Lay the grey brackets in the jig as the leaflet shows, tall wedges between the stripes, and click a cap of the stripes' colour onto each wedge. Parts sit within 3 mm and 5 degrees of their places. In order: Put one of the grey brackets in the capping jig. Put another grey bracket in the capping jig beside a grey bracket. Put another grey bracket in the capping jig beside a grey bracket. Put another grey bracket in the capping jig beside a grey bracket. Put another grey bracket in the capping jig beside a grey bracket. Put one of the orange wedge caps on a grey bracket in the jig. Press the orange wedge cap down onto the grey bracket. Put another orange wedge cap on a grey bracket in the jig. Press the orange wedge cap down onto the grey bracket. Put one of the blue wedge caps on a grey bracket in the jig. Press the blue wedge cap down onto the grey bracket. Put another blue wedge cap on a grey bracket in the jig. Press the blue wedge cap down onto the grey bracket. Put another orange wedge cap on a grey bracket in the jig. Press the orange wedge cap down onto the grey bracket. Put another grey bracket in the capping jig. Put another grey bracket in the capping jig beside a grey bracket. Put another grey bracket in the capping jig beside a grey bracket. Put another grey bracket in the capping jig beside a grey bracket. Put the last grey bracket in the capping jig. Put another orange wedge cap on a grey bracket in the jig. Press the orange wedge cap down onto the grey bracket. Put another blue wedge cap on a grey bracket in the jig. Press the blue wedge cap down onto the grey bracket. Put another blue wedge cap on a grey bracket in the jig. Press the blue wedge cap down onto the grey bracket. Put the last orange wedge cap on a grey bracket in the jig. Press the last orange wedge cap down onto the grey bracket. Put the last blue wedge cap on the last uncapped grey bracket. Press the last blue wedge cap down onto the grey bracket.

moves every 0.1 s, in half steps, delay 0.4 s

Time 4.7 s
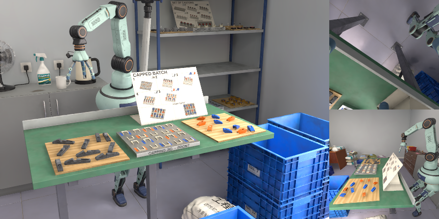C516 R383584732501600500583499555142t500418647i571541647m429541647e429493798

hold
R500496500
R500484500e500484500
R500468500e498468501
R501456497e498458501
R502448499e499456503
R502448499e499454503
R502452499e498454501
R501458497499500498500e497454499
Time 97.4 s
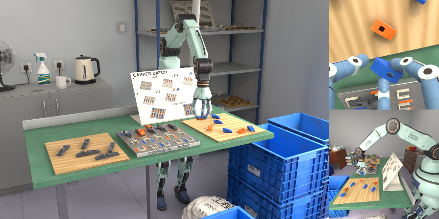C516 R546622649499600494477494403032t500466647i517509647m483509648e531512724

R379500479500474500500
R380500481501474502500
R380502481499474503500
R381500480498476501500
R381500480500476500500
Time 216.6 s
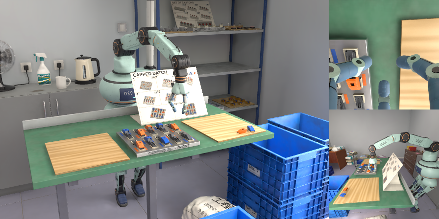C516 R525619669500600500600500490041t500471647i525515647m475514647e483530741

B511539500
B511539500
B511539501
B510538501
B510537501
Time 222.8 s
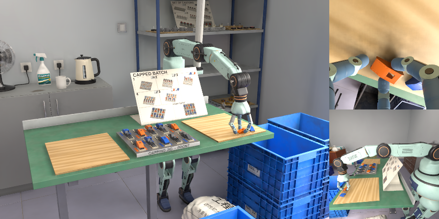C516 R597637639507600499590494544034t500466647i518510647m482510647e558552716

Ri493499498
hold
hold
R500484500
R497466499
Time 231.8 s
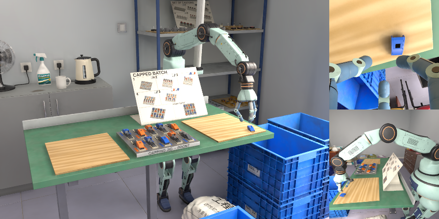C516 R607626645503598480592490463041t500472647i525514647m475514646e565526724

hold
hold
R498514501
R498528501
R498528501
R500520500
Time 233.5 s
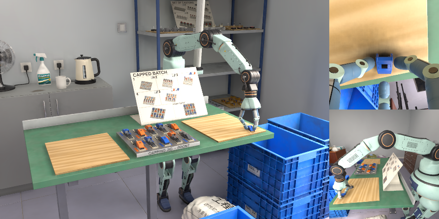C516 R611636647503598479594490466035t500478647i520511647m473516646e568533724

Ri494496498
Rt500505498i494495497
Ri494493496
hold
hold
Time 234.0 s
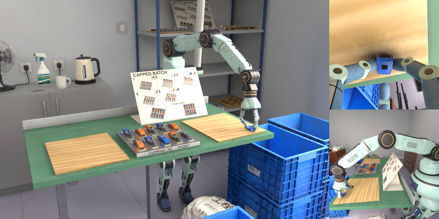C516 R611636647503598479594490466033t500481647i517511647m471517646e568533724

R500484500
R497466499
R487456494500498500500
R472460489
R448462478500494500500
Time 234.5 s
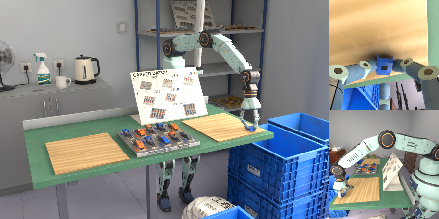C516 R611636647503598479594490466032t500481647i515511647m471517646e568533724

R429464469501492502500
R406472459501490502500
R397484456500490500500
R390492453500488500500
R390496453500488500500
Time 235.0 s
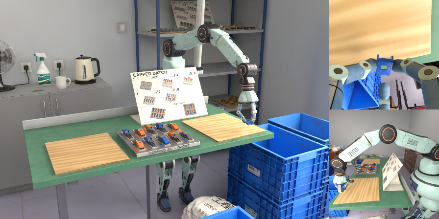C516 R605626644504598479594490468032t500481647i515511647m471517646e564525724

R390500453501488502500
R390500453501488502500
R390502453500488500500
R390502453500488500500
R390500453498488501500
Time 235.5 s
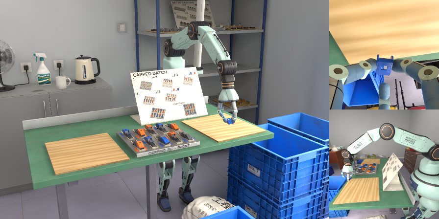C516 R578621632506598480597490478032t500481647i515511647m471517646e549522718

R393500454498490501500
R407500461500492500500
R422504466500492500500
R447512476498494501500
R470522486498496501500
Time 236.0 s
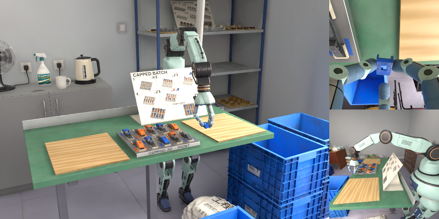C516 R548621619508598481599490490032t500481647i515511647m471517646e533530712

R489520493
R496512498
R500504500
R500502500
hold
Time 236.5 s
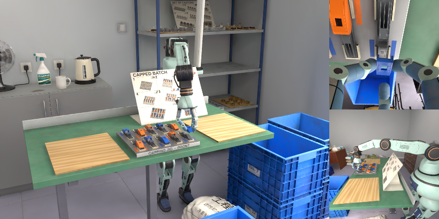C516 R530624611509598482599490497032t500481647i515511647m471517646e523546708

hold
R501510502499498503500
R500520504499498506500
R502520503500498504500
R501514502
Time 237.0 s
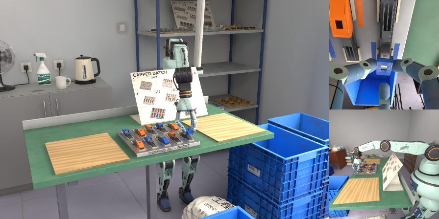C516 R530625611509598481599490497032t500481647i515511647m471517646e522548708

R500512500
R500510500
R500508500
hold
hold
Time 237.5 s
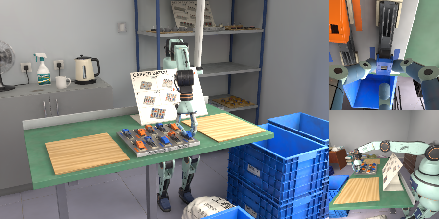C516 R530629612507598482600493498032t500481647i515511647m471517646e523549708

Rt500486499i509505499m504497500
Rt500489498i507504498
Rt500489497i507504498
Rt500495500i507504501
Rt500500502i504501502
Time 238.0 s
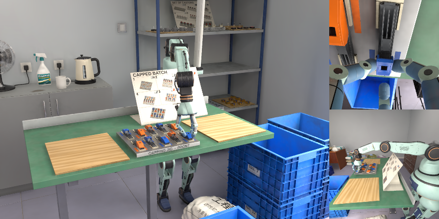C516 R530630612507598481600493498032t500481647i515511646m471517646e523550708

Rt500503502i502500502
hold
hold
hold
Ri500499500
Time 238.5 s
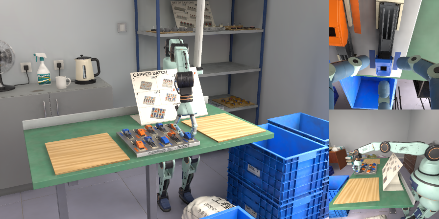C516 R530631612507598481600493498044t500468646i525516646m475514646e523550708

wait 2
R499494498
R500488500
R493486516507506503500
R486486530514512508500
R486490530514512508500
R490498522510508505500
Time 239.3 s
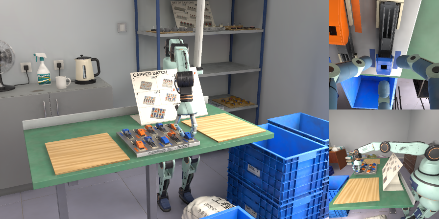C516 R530630611507598481600493498041t500471646i525514646m475514646e523550708

R496508512
R499514503
R500520500501500502500
R501526502m500500501
R499526503m499500503
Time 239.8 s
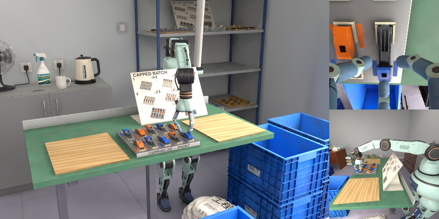C516 R527628618501600490599498490041t500472646i525514646m475514646e524545708

Rm500499503
Rm502498503
R499524506
Rm501497503
Rm499497503
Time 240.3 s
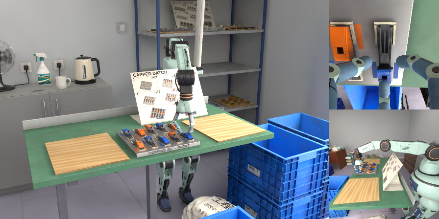C516 R527629617501599489599498490040t500472646i525514646m477514644e524547708

R498520508506500501500m498498503
R500502504503500501500m496498503
R501482502501500502500m494499503
R504468507m492501503
R508460521m497503501
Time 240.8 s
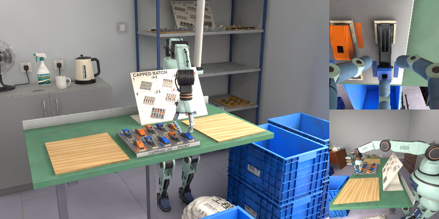C516 R527629617501599488599498490039t500472646i525514646m479513645e524547708

R518470543504500500500m501502499
R524478561m503501498
R530470578506500501500m503500498
R535456589508500502500
R537450593510500501500
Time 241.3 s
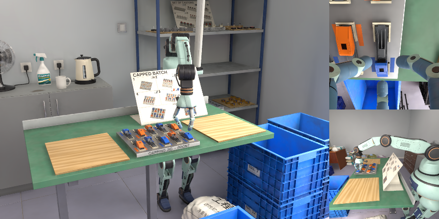C516 R528623620501599488599498490043t500471646i525514646m472513649e525537710

R537448593509500499500
R534450592509500499500
R536450591507500500500
R531456580507500500500
R526464564507500500500
